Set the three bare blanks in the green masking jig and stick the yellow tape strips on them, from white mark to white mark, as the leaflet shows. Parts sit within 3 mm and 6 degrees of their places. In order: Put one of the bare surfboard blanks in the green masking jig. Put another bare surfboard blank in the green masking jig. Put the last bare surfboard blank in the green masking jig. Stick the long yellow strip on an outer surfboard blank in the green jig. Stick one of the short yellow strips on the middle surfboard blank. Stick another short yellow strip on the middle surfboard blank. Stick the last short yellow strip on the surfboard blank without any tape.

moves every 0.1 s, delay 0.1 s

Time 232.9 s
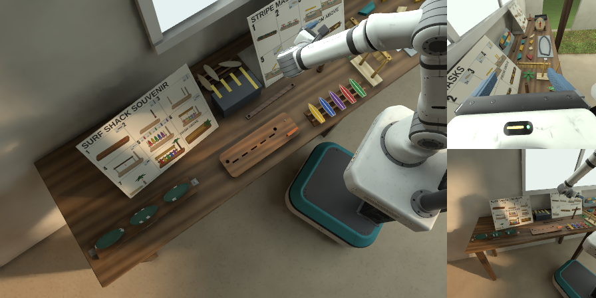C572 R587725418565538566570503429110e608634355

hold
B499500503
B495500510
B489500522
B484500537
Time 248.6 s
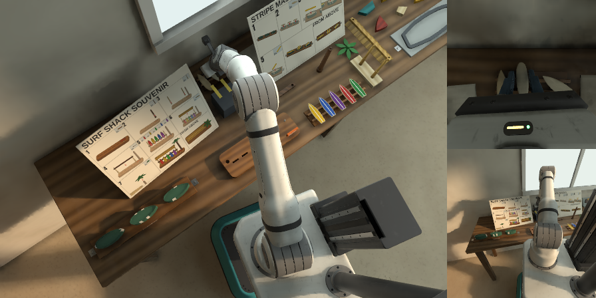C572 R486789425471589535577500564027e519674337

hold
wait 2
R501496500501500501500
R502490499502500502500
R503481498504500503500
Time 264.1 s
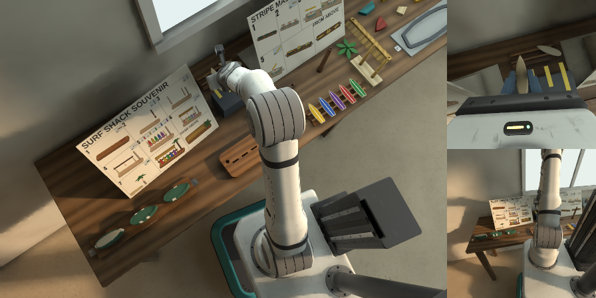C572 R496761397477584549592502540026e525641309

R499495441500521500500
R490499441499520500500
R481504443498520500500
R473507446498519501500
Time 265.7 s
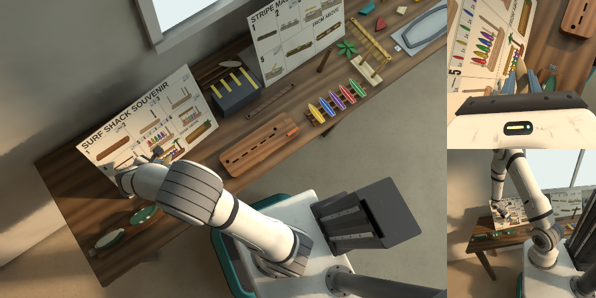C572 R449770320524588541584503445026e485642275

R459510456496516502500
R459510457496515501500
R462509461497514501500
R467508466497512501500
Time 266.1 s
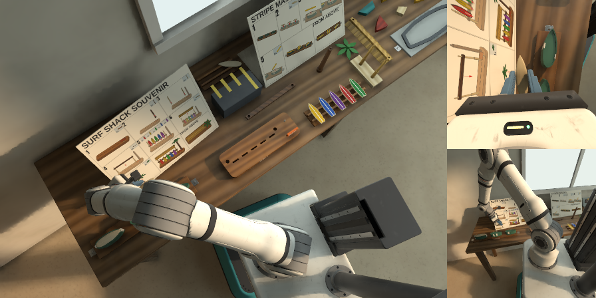C572 R433774302530590532569502428026e473650268

R477506475497509501500
R485504484498506501500
R491502491499504501500
R495501495
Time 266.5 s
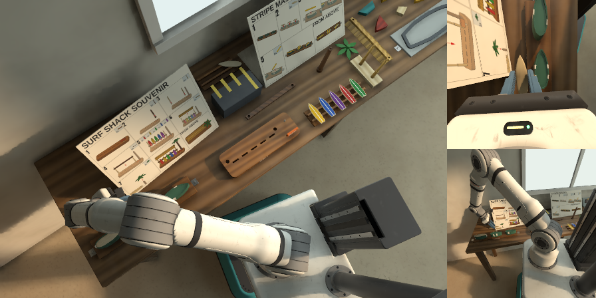C572 R422777291534591524559500419026e466656265

R498500498
hold
hold
hold
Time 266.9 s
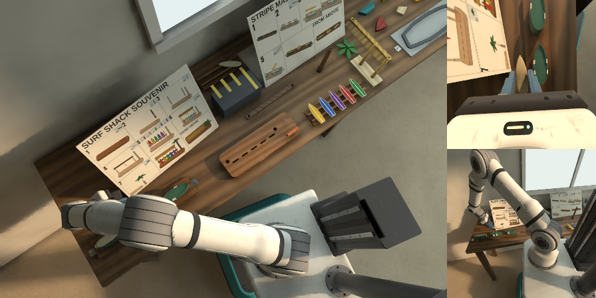C572 R421777289534591524558500418026e466657264

hold
R504501498500501500500
R510502495
R518504491
R523505487
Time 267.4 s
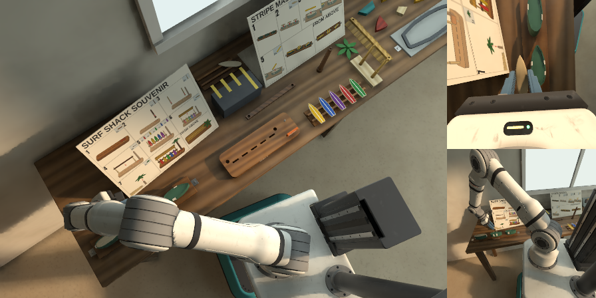C572 R423778288534591523557500418026e466657264

R524507487500501500500
R520508489
R513509493
R505508497
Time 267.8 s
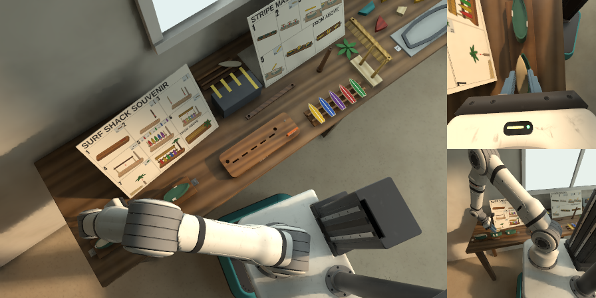C572 R432781283534591523556500417026e469654262

R502507499
R500504500
R500502500
hold
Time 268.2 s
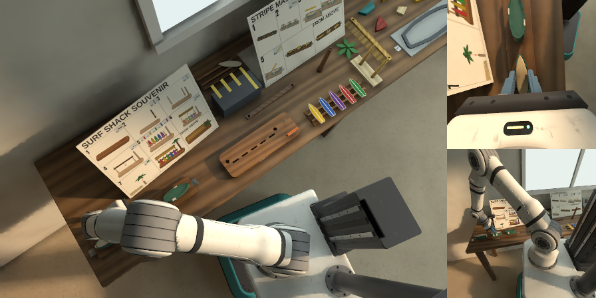C572 R433783283534591523556500417026e468654261

hold
R500500500500500500515
R500500500500500500508
hold
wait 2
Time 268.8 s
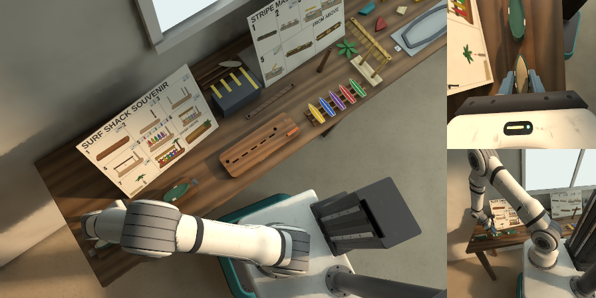C572 R433783283534591523556500417034e468655261

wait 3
R500494500
R501486502
R505476512501498500500
R510470523502495500506
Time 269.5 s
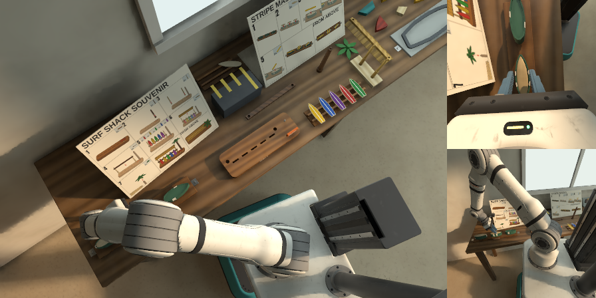C572 R433780283534591523556500417034e469653261

R515468536503492499500
R518468543504490499510
R519469547504489498500
R520469547503489498504
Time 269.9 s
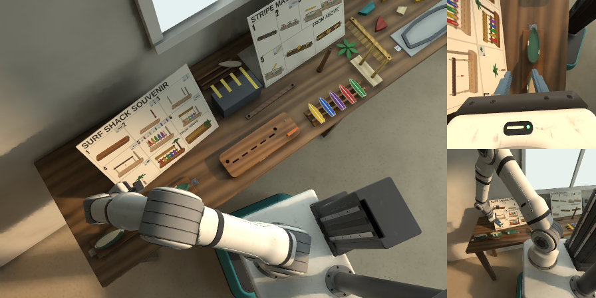C572 R439767298531590531566503425044e479645265

R521469547503490498500
R521469548504489499504
R522470547505489500500
R523471547505489501504
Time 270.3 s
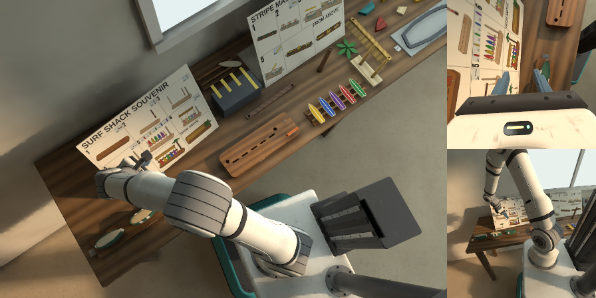C572 R447755317528588539576505436052e491637270

R524472546506489502500
R524472547507488502504
R525472546508488503500
R525473547508487504505
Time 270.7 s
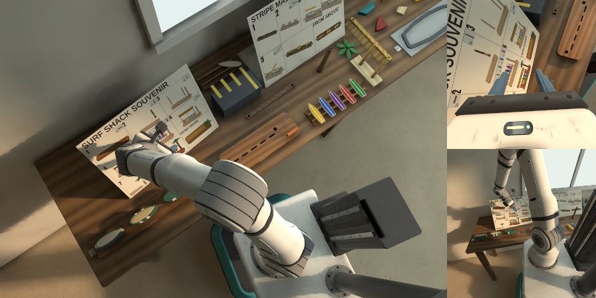C572 R457743336518585549585511449060e504631272

R525474548509487505500
R525476548509488505504
R524477549510489504500
R523479550510489504504
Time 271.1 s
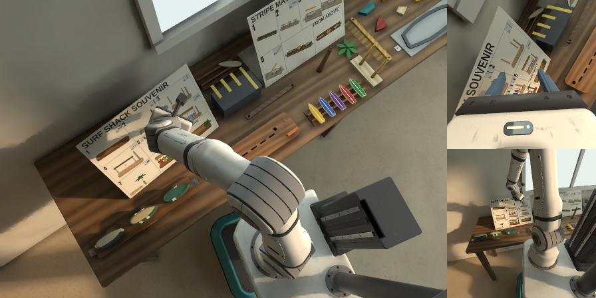C572 R467733356503579561592522467069e517627272

R523481551509489504500
R523483551508489503504
R523484552508489503500
R522487553507489502505
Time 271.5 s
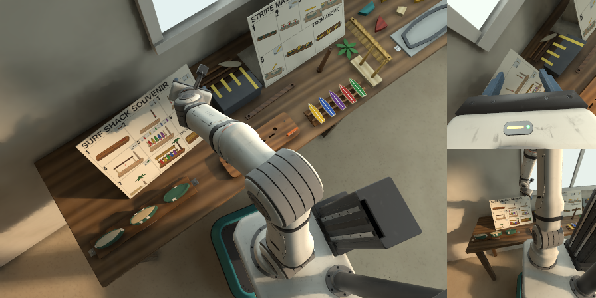C572 R477726376489571569594530484077e524626275

R521493553505487501500
R518498553503486500505
R516507548500486498500
R514514543498487496505
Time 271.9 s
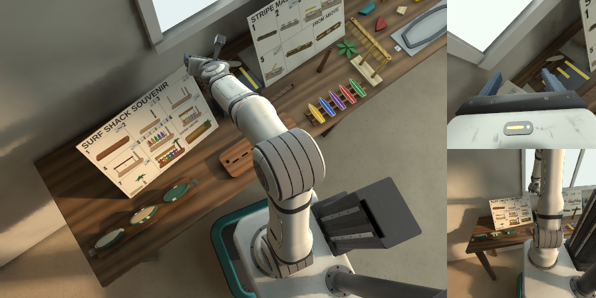C572 R485724398475567570595531504087e527628285

R515524538495487493500
R517532535492487490505
R519542530491487488500
R520548525492487487504
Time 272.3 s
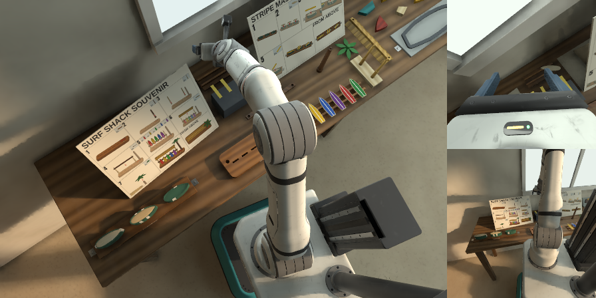C572 R492735413471575559596522519097e528636301

R517549519493487487500
R516550515494486487505
R514552512494485488500
R513553510495484489500
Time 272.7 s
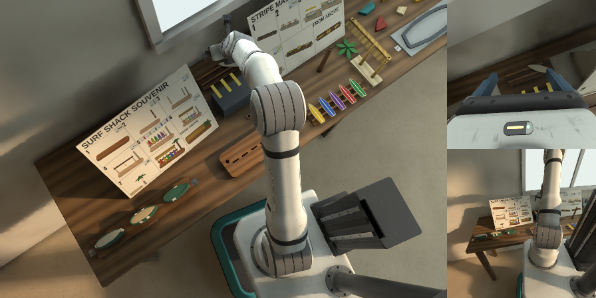C572 R499755420475585546593508536106e527648318

R512548508496485492500
R511541507497488494504
R509529505498492496500
R506519503498494498500
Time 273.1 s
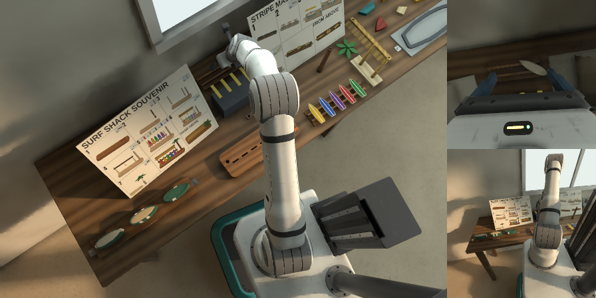C572 R503774423477590536585501553110e528660330

R503510502499496499500
R502506501
R501503501
R501501500
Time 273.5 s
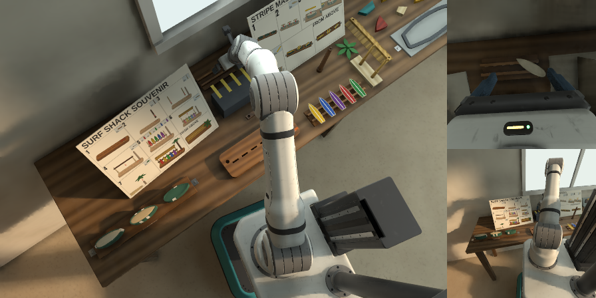C572 R505778424476591533582500557110e529665333

hold
hold
hold
R501506501498500499500
R502512502497500498500
